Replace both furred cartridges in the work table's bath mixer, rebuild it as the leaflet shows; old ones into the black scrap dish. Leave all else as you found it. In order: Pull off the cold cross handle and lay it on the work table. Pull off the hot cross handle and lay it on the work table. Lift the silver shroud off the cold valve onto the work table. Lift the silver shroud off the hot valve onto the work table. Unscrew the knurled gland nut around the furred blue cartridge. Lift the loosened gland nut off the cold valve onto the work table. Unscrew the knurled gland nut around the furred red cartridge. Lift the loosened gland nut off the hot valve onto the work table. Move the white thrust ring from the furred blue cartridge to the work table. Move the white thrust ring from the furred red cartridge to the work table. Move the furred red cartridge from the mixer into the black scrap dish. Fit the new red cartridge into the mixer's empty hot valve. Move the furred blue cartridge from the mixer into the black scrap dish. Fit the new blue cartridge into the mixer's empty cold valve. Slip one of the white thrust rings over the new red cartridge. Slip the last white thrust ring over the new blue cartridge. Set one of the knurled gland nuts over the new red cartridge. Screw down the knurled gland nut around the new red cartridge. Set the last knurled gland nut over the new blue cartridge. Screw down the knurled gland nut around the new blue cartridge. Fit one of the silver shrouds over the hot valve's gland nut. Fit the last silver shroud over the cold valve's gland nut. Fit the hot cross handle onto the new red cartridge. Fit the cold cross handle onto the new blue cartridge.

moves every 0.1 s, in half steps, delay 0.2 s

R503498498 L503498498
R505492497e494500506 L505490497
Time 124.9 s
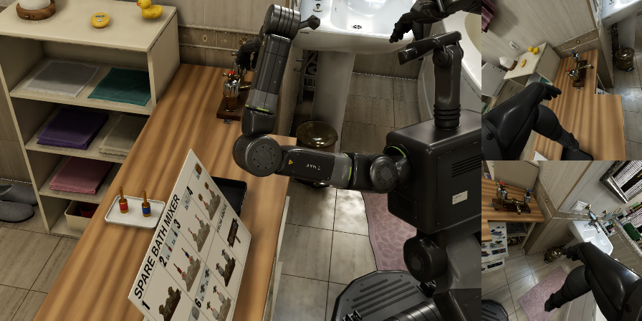C539 R619683597500600500457500590096t515488623i521606624m504606625r487607622l472604602e696663608 L514684558500600500543500410096t515512623i521394624m504394625r487393622l472396602e509699494

R506476494501500502500e486494511 L506476494501500502500e502482496
R505460492e484480512 L507458491e504466495
R505448492503500501500e484470507 L505446492503500501500e503456498
R506440494e481466504 L504438495e505448504
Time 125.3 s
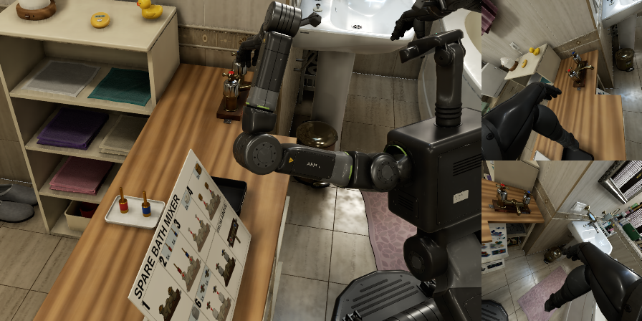C539 R619680597500600501457499590096t515488623i521606624m504606625r487607622l472604602e695663609 L514681558500600500543500410096t515512623i521394624m504394625r487393622l472396602e510697493

R503450498e486468504 L502448499e505454504
R501456502e491468501 L504454502e504456502
R502462503e496470500 L502460503e503462501
R501460502e495470499 L503460501e503462501
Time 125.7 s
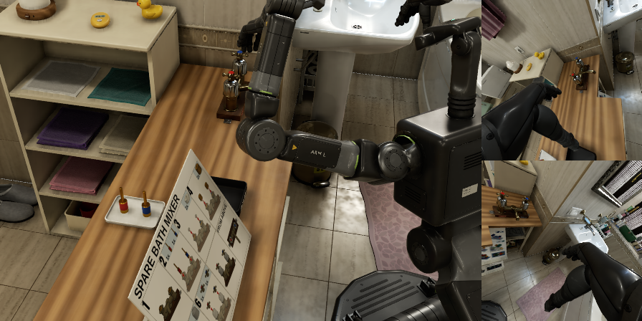C539 R620669596500600502457498590096t515488623i521606624m504606625r487607622l472604602e692656610 L514669557500600501543501410096t515512623i521394624m504394625r487393622l472396602e511687494

R501460502e495470499 L503460501e504462500
R501464502e496470498 L501462502498500501500e503464501
R502468503498500501500e501470497 L499466503e503466501
R500476504497500499500e503472501 L500476504e501472495
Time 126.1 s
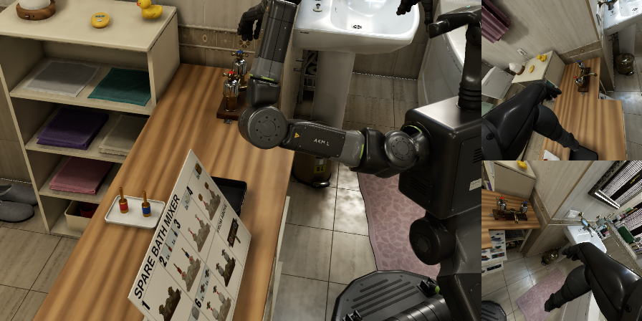C539 R619660596500600501457499590096t515488623i521606624m504606625r487607622l472604602e691649610 L514661557500600501543501410096t515512623i521394624m504394625r487393622l472396602e511678494

R501488506 L501490506499500498500e500484493
Le500498496
R503502501
hold
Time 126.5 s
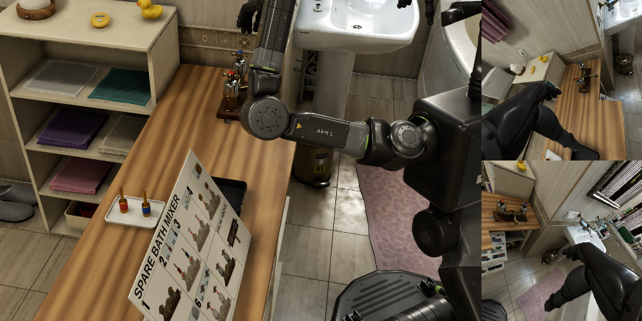C539 R619657597500600500457500590096t515488623i521606624m504606625r487607622l472604602e691644610 L514658558501600500543500410096t515512623i521394624m504394625r487393622l472396602e512672493

L503494498501500502500
hold
B501501504
B502502510
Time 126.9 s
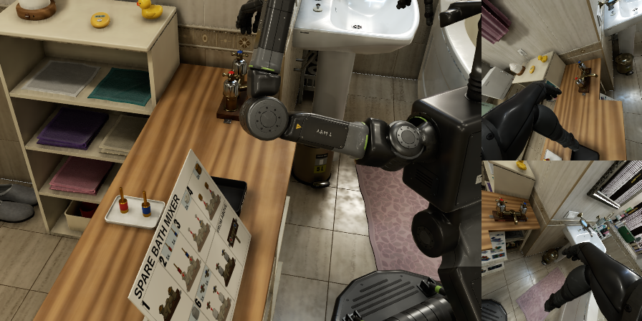C539 R619657598500600500457500590096t515488623i521606624m504606625r487607622l472604602e691644610 L514658558500600500543500410096t515512623i521394624m504394625r487393622l472396602e512673493

B503504519
B504507527
B505509535
B507511542
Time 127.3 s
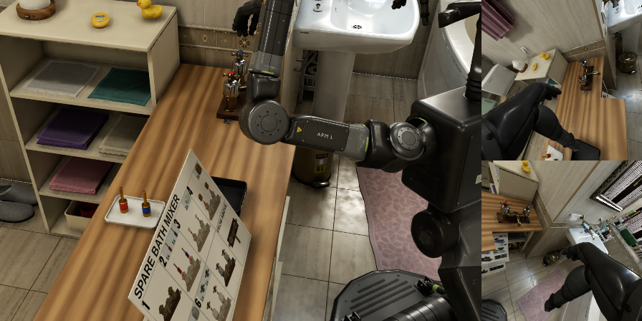C539 R614657597500600500453500588096t515488623i521606624m504606625r487607622l472604602e687644611 L511658553500600500547500412096t515512623i521394624m504394625r487393622l472396602e511673490

B508512548
B509514555
B509515562
B510517566
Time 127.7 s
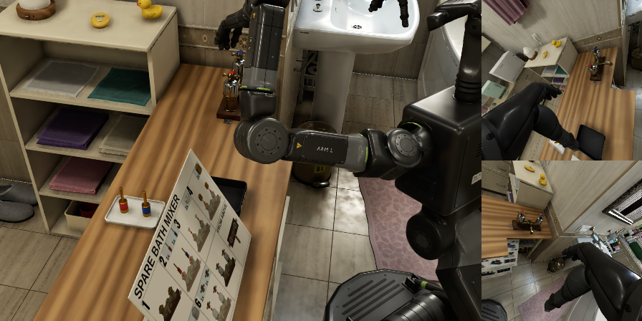C539 R597657592500600500442500581096t515488623i521606624m504606625r487607622l472604602e669644616 L500658535500600500558500419096t515512623i521394624m504394625r487393622l472396602e509673474

B511518572
B511519574
B511520577
B512520580
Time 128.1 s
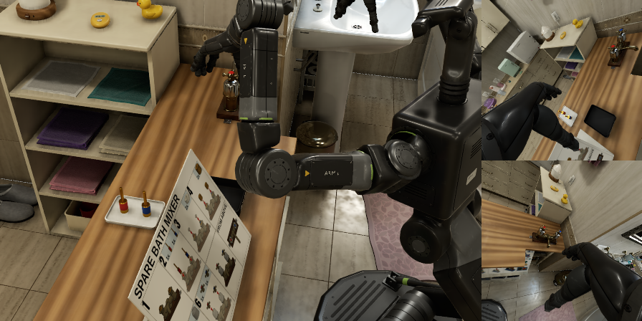C539 R572657580500600500426500568096t515488623i521606624m504606625r487607622l472604602e639644619 L489658505500600500573500432096t515512623i521394624m504394625r487393622l472396602e511673448

B513521584
B513521584
B512521583
B512521582
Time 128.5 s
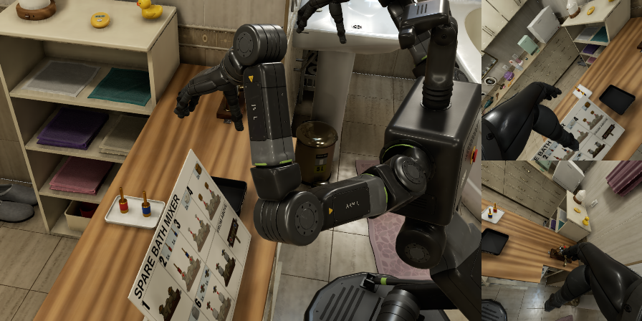C539 R547657561500600500412500548096t515488623i521606624m504606625r487607622l472604602e603644614 L484658468500600500588500452096t515512623i521394624m504394625r487393622l472396602e519673417

B512521582
B512520578
B511519575
B511518572
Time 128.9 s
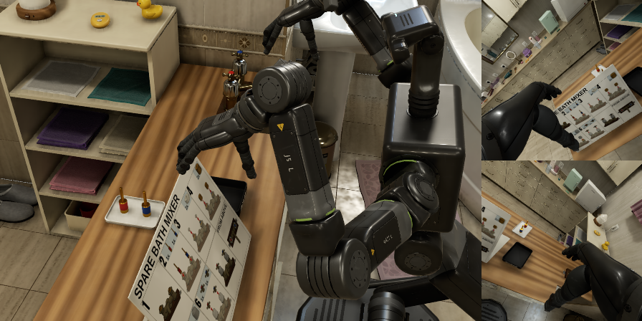C539 R527657535500600500403500525096t515488623i521606624m504606625r487607622l472604602e568644600 L489658429500600500597500475096t515512623i521394624m504394625r487393622l472396602e536673389

B510517566
B510516561
B509514556
L502496503 B508512550
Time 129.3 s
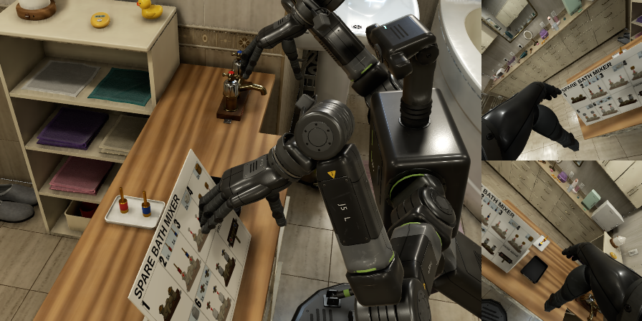C539 R515657510500600500400500504096t515488623i521606624m504606625r487607622l472604602e541644582 L501658398500600500600500496096t515512623i521394624m504394625r487393622l472396602e555673368

B506510542
B505509535
B504507528
B504505520
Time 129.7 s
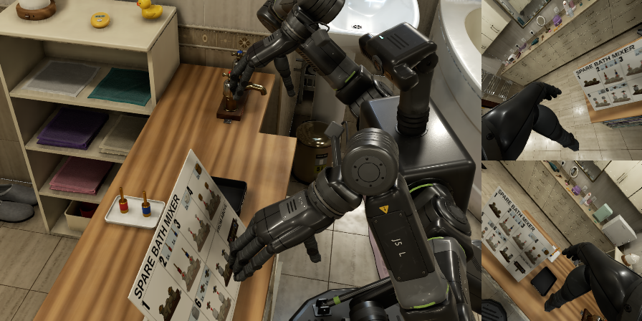C539 R511657491500600500401500490096t515488623i521606624m504606625r487607622l472604602e525644565 L512658379500600500599500510096t515512623i521394624m504394625r487393622l472396602e571673357

B502503511
hold
hold
hold
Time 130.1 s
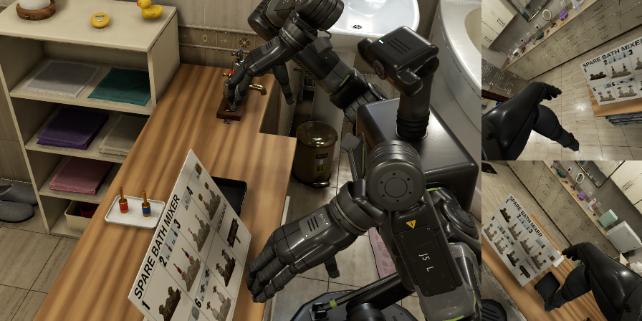C539 R509657484500600500401500484096t515488623i521606624m504606625r487607622l472604602e519644558 L516658372500600500599500515096t515512623i521394624m504394625r487393622l472396602e578673352

Rm500497500
Ri498500500m500480498r500487501l500497502
Ri496500500m501453483r500460494l502476507
Ri495500500m502445459r502440468l506444494
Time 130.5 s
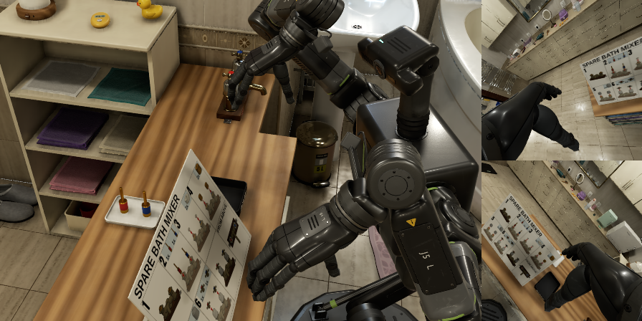C539 R510657485500600500401500485096t515488623i521606624m504604625r487606622l472604602e519644558 L517658373500600500599500515096t515512623i521394624m504394625r487393622l472396602e578673352

Rm502463455r503451451l507440465
Ri498500500m501487469r502478455l504465454
Rr501496477l501493468
Rl500501487
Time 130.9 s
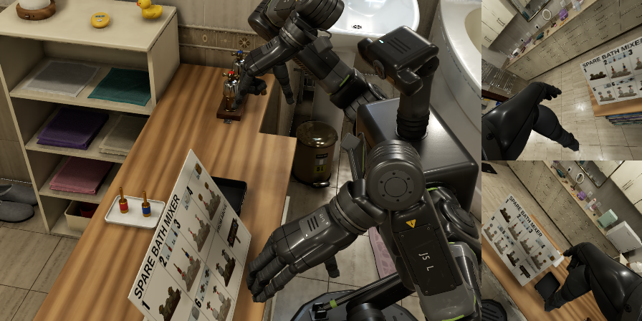C539 R510657485500600500401500485072t515488623i516604624m506544581r490541581l479539583e519644558 L517658373500600500599500515096t515512623i521394624m504394625r487393622l472396602e578673352

Rt500501500i500499500r500500497l501501495
R502502511500502500500t500506502i500493502e506496510
R501506525500504500500t500511501i500488501e517492529
R500512551500508500500t500515501i500485501e531490556
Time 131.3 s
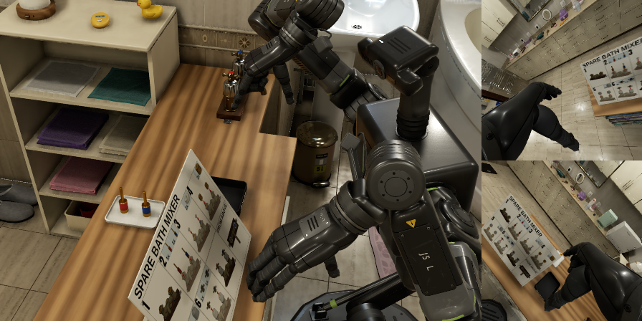C539 R510657485500600500401500485070t515489623i515604624m506544575r490540567l479539560e519644558 L517658373500600500599500515096t515512623i521394624m504394625r487393622l472396602e578673352

R500518574500514500500i500489500e547490584
R499524596498518501500t500510500i500489500e563492598
R500530609498520501500t500511500i500488500e558512601
R501532611500520500500t500511500i500489500e541534589
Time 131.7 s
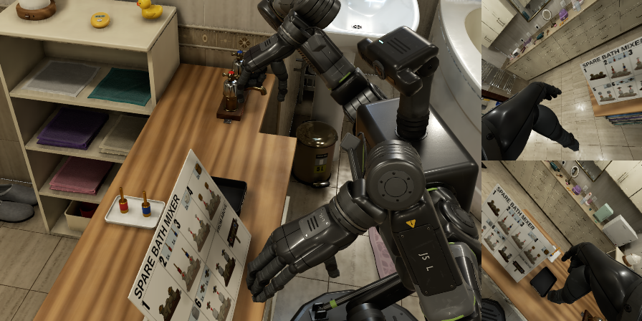C539 R509661496500600501400500492047t515504625i515587626m506544575r490540566l479539560e525642569 L516658373500600500599500515096t515512623i521394624m504394625r487393622l472396602e578673352

R498532610502520499500t500510500i500495500e532548581
R495532610502520499500t500504500i500498500e534554577
R496532611500522500500t501509499i501486498m500500498r500501499l500500499
R499532612500522500500t500500499i500497500m501500500r500501500l500500499
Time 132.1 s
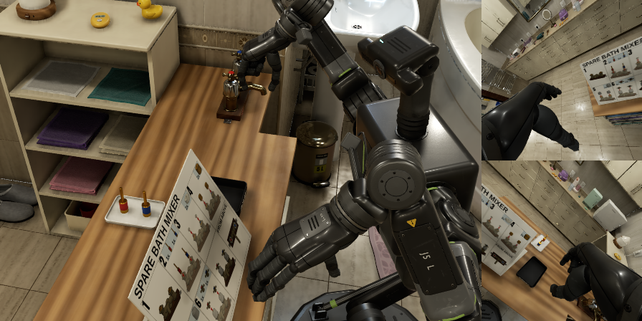C539 R509668520500600500400500507028t515517625i516576626m506544575r490540566l479539560e535648589 L517658373500600500599500515096t515512623i521394624m504394625r487393622l472396602e578673352

R499532612502520499500t500504499i500496499
R498532610502520499500t499500500i499504500m500500501r500500501l500500501e555562561
R496534611500522500500e567562558
R498532610500522500500i499503501e572560550
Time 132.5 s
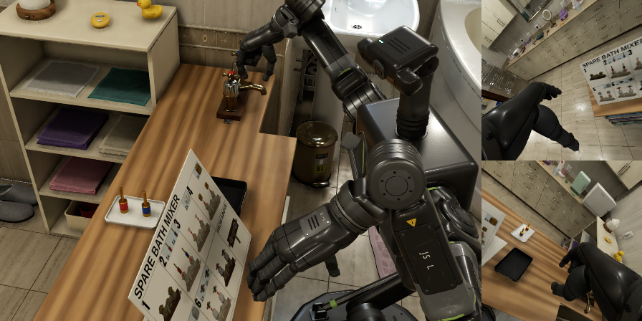C539 R508675543500600500402500522021t516521624i516570625m507544574r490541566l479539559e543662604 L517658373500600500599500515096t515512623i521394624m504394625r487393622l472396602e578673352

R499532612502522499500e571558541
R497528597503518501500e558554531
R496516556501510502500
hold
